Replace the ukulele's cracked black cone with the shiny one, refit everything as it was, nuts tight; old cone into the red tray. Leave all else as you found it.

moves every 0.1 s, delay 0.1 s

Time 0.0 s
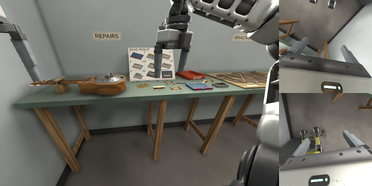C527 R525518333500600500584500554110e586492306 L432511289500600500416500446110e415470220

hold
R500498500 L500498500
R500494500e500494500 L500494500e500494500
R500488500e500487500 L500488500e500486500
R500482500e500481500 L500482500e500481500
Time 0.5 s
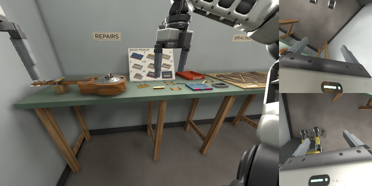C527 R525518333500600500584500554110e586493305 L432511289500600500416500446110e415471220

R500477500e499479500 L500477500e500480500
R500474500e498478500 L500474500e501479501
R500477500e499479500 L500477500e501479501
R500480500e500480500 L500480500e500480500
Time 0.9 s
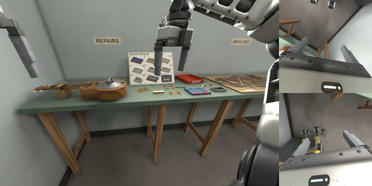C527 R525516333500600500584500554110e585492305 L432509289500600500416500446110e416471220

R500481500e500480500 L500481500e500480500
R500480500e500480500 L500480500e500480500
R500480500e500480500 L500480500e500480500
R500480500e500480500 L500480500e500480500
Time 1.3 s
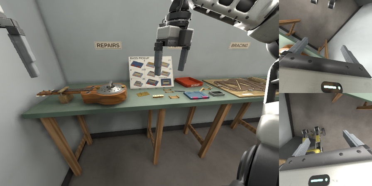C527 R525516333500600500584500554110e585492305 L432509289500600500416500446110e416471220

R500480500e500480500 L500480500e500480500
R500481500e500480500 L500481500e500480500
R500481500e500480500 L500480500e500480500
R500481500e500480500 L500481500e499480500
